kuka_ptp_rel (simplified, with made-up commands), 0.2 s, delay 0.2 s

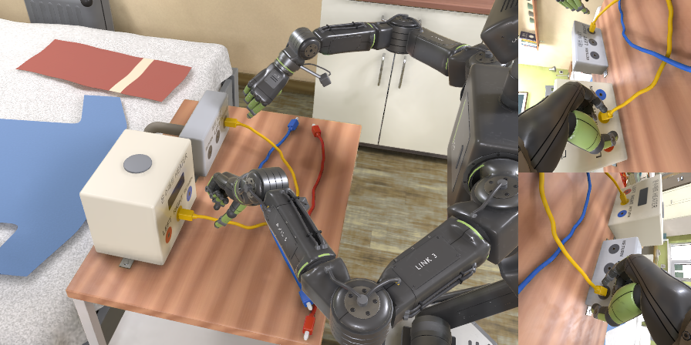R joints 76 53 -72 94 78 -53 -44, 594 -232 937, 48 -22 -85, 30 95 -7, 22, tips 15 21 124, 16 73 125, 6 44 74, -10 40 66, -21 39 59. L joints 74 51 -73 104 66 -51 -26, 572 172 941, 50 18 -84, -34 94 0, 22, tips 15 -21 124, 15 -73 125, 6 -43 74, -10 -40 66, -21 -39 60. Torso joints 376. Base. Camera 282 970 1809, 18 -73 -66, -97 -25 0

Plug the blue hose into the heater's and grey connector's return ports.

R: PTP_REL {A1 0.69, A2 -0.13, A3 -0.44, A4 2.97, A5 -6.23, A6 -4.46, A7 10.38}
R: GRIP(22.1)
L: PTP_REL {A1 -0.75, A2 0.32, A3 0.42, A4 5.36, A5 -7.47, A6 -7.25, A7 12.17}
L: GRIP(21.3)
